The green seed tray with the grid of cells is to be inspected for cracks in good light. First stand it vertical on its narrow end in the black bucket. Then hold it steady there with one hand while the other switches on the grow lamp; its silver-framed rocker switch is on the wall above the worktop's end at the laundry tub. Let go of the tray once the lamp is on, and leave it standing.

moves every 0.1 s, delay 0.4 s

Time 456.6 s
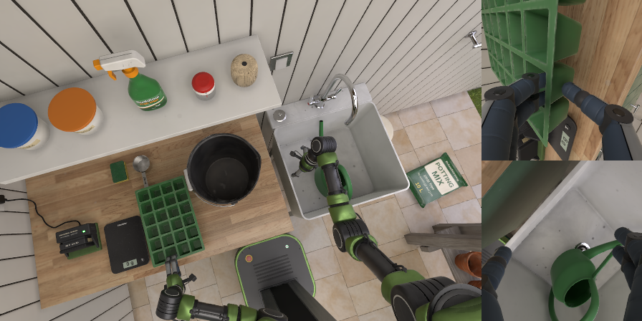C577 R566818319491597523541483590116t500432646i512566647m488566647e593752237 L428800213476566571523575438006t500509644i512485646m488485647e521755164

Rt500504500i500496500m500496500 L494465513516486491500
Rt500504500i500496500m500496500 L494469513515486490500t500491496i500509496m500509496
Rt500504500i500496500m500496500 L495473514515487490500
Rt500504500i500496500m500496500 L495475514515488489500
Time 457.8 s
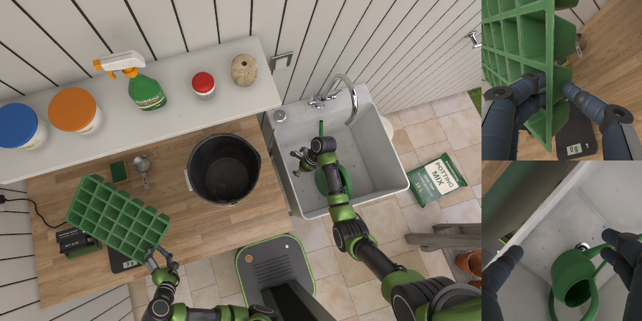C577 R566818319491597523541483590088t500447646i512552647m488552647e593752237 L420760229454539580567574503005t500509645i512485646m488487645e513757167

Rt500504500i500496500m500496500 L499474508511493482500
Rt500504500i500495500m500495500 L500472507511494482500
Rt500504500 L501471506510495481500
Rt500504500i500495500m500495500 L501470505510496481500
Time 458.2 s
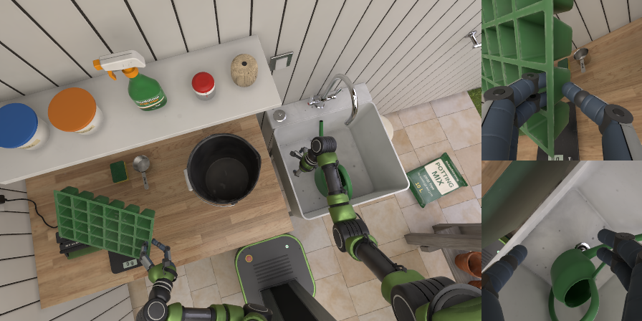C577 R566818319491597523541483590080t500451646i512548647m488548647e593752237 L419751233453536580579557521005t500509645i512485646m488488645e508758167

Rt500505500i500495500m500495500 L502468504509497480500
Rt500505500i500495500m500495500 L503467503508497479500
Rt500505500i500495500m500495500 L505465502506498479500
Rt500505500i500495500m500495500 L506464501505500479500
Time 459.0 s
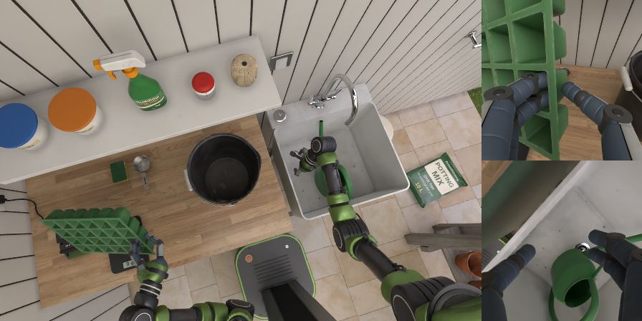C577 R566818319491597523541483590060t500461646i512538647m488538647e593752237 L420730238461540583592506540004t500509645i512485646m488489645e493759171

R503478523512496499500t500506500i500494500m500494500 L515458498498506479500
R503470530515495498500t500506500i500494500m500494500 L517457499496506479500
R501464532517493498500t500506500i500494500m500494500 L519458501495506480500
R499460532517493498500t500506500i500494500m500494500 L521458503494507480500
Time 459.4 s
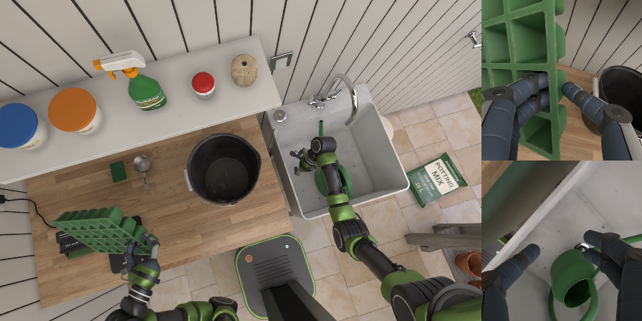C577 R566818320491597524541481589048t500467646i512532647m488532647e593752237 L423717238475547584590481538004t500509645i512486646m488489645e478758174

R496458529516492498500t500506500i500494500m500494500 L523459505494508480500
R494457527515492498500t500506500i500494500m500494500 L525460508493508480500
R491456524514492498500t500506500i500494500m500494500 L527462511493509481500
R490455523514493498500t500506500i500494500m500494500 L529463515492509481500
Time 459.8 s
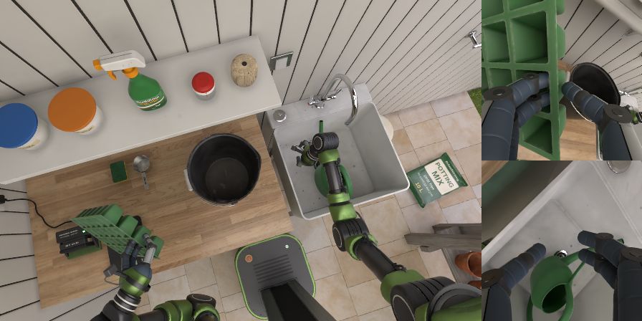C577 R566808330491592539535466587035t500474646i512526647m488526647e593751238 L429702238494555583585459533004t500508645i512486646m488489645e460753177

R488454521513492498500t500506500i500494500m500494500 L531465519492509482500
R487455520513492497500t500506500i500494500m500494500 L534467524492510482500
R486454519513492497500t500506500i500494500m500494500 L537472532493511483500
R485454518513492498500t500506500i500494500m500494500 L540477539494511483500
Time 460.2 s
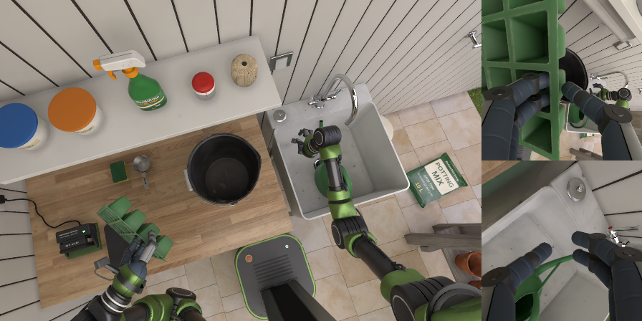C577 R564793341489583555525449582021t500481646i512519647m488519647e592750240 L438688241517561577576442530004t500508645i512486645m488489645e444744184

R485454518512492498500t500506499i500494499m500494499 L540484544496510485500
R485454517512492498500t500505499i500494499m500494499 L541489547497510486500
R484454516512492497500t500505498i500496498m500496498 L540494549499509488500
R484453516512491497500t500512494i500491496m500491496 L539498550499508489500
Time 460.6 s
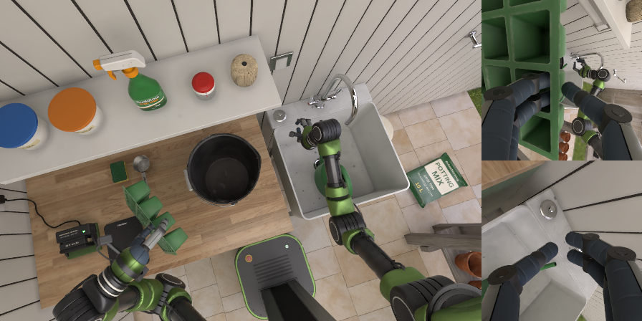C577 R559776349486574566515435575007t500488646i512512647m488512647e589748244 L450676249540563567565429528004t500508645i512486645m488488645e437736197

R484454517511491496500t500521488i500484492m500484492 L538501551500507490500
R484454518511490496500t500522486i500483491m500483491 L538502551500506491500
R484455520510490495500t500514492i500488494m500488494 L537503552501505492500
R485458523509489494500t500507496i500494497m500494497 L535503550502504493500
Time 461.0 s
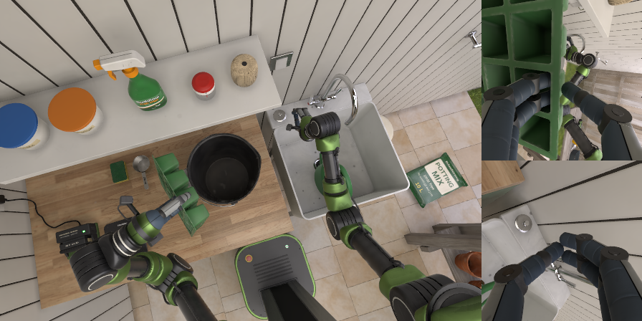C577 R553760356481564575506425565000t500494645i512506646m488506646e586745249 L464672266559557557554420524004t500508645i512487645m488488645e444735211

R487468523508490494500t500499500i500499500m500499500 L528502541502503495500
R490481522506491495500t500496501i500502501m500502501 L516503535502501497500t500489495i500507499m500504499
R493495520i500502501m500502501 L507506531
R497503517501498498500 L500508527
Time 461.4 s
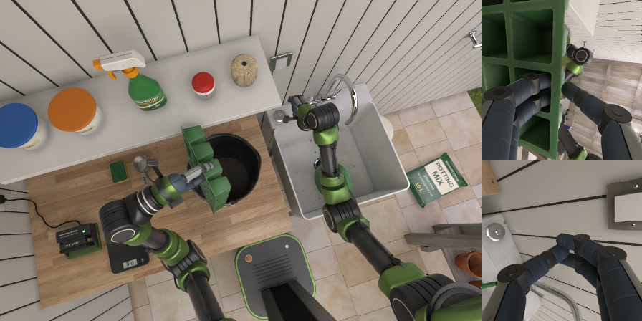C577 R547743363474554580494417555000t500500642i512503645m488503645e583740255 L478672285570550551547414521004t500508645i512487645m488488645e455735220

L497509524
hold
R499504507499500500500
Rt500500501
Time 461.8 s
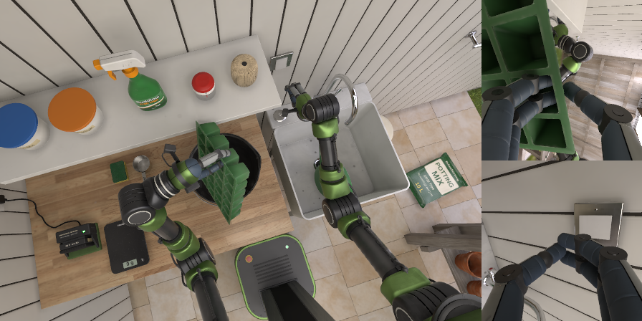C577 R543733367469549581483413546000t500496643i512504646m488504646e580734262 L487670290574546549543412519004t500509645i512486645m488491644e461735225

R499505507t500501501 L496510517502501500500
Ri500499500m500499500 L497510513
Rt500501500 L499509507503501500500
L501508501505501501500
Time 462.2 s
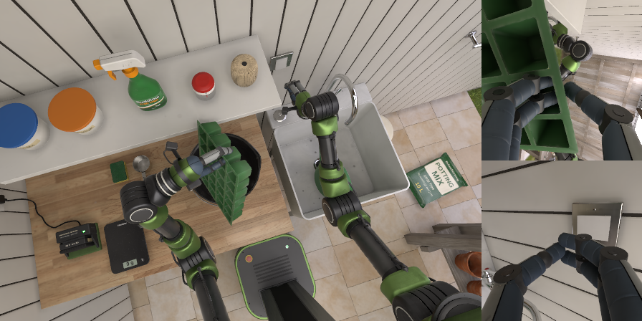C577 R543733369469549581482413546000t500495643i512505646m488505646e580734263 L488670291574546549542412520003t500510646i512487645m488492644e461734225

Rt500501500 L503506493507501501500
L505504486508501502500
R501500501 L507502479509502502500
L508499473510502503500
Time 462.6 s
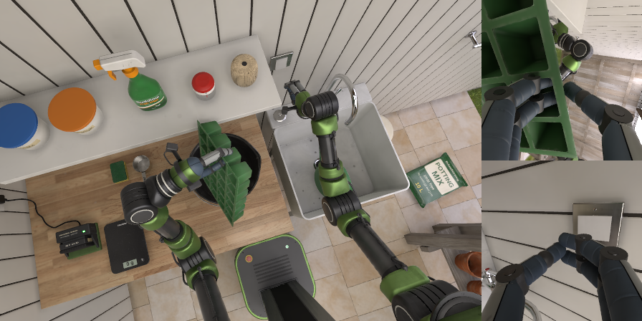C577 R543733369469550581482413546000t500496644i512505646m488505646e580734263 L488671291574546549542411520003t500510646i512487646m488492644e461735224

R502496495i500498499m500498499 L507498472509501503500i500509497m500505498
R501497494 L505498477507500502500t500493497i500508497
L503499486504500501500
hold
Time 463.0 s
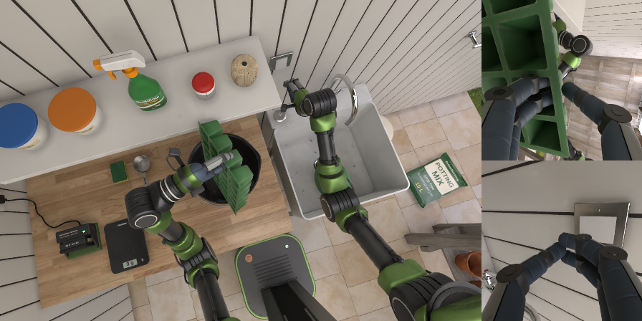C577 R543735372469550581482414547000t500496645i512505646m488505646e580734263 L489673288573544552544411513003t500508645i512485646m488489645e463739220

R500501502 L501500501t500492496
R501500502 L501500502500501500500
hold
hold
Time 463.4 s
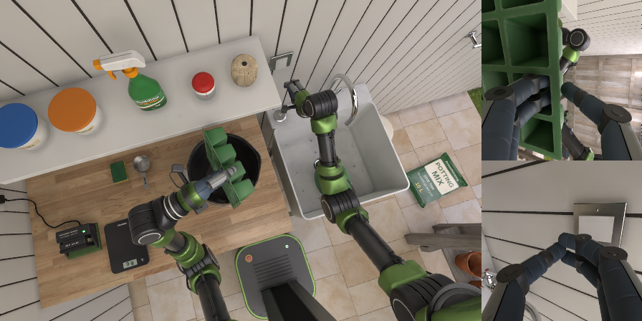C577 R543734370469550581482413547000t500496645i512505646m488505646e580734262 L491672280572541556546411505003t500508645i512486646m488488645e464742216

L503499496502499501500
L506500495505498501500
L510501495508497502500
L512501495509497503500
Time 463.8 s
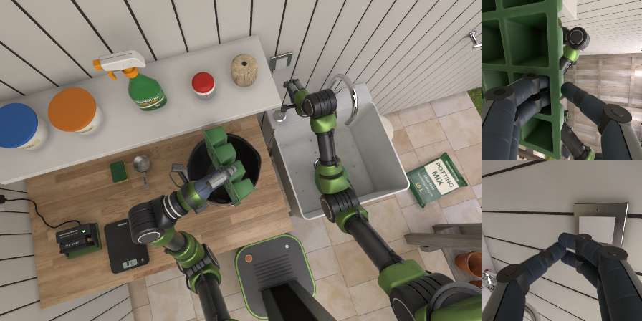C577 R543734371469550581482413547000t500496645i512505646m488505646e580734262 L491673281573540555546411504003t500508645i512486646m488488645e464742216

L513501495510497503500
L513500495510497503500
L511500495509497502500t500493497m500507497
L509500495507498502500
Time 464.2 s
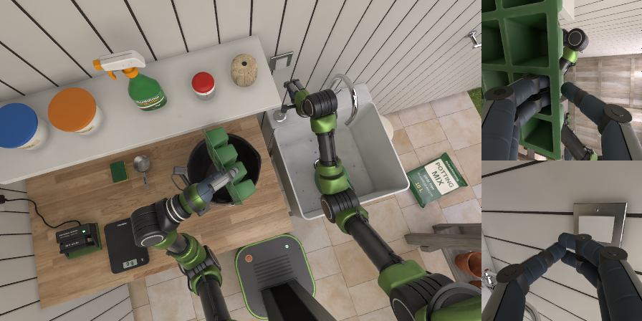C577 R543734371469550581482413547000t500496645i512505646m488505646e580734262 L493673280571538559547412501003t500508645i512486646m488488645e465744214

hold
hold
hold
R500500501 L500505501501500499500t500495498i500506497m500504498
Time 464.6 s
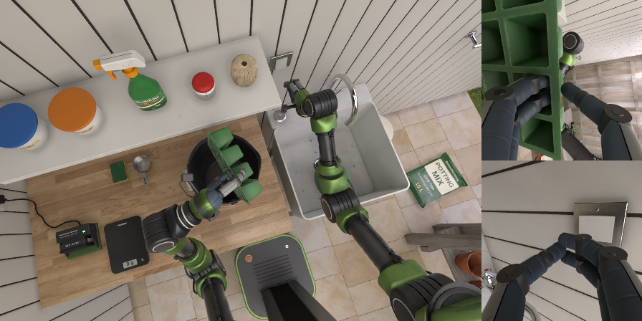C577 R543734371469550581482413547000t500496645i512505646m488505646e580734262 L497673279568533566550414493003t500508645i512486646m488489645e469747210

R499500502 L500512502
R499500504 L499521504501499498500i500506498
R498500505 L498527504
R498500506 L497531505
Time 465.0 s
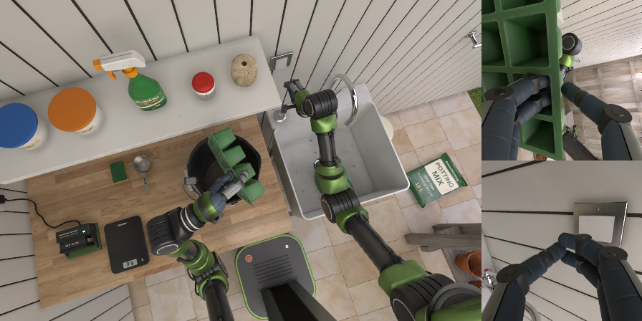C577 R543734371469550581482413547000t500496645i512505646m488505646e580734262 L498673278567532567551414490003t500508645i512486646m488489645e471748209

R498500507 L497532505501500500500
R498501507 L496532506500500500500
R498500507 L496532506
R498501507 L496532506498500499500
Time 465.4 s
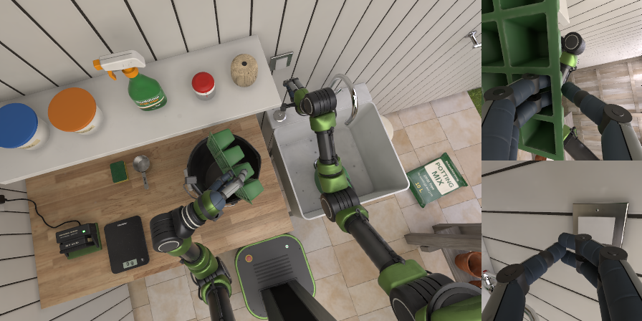C577 R542735373469550581482413547000t500496645i512505646m488505646e580733263 L497679280567530568549413490004t500508645i512486646m488489645e474751204

R498500507 L496531507498500499500
R498500507 L495530508497500498500
R497499507 L493529511495500497500
R497500507 L491527513494500497500
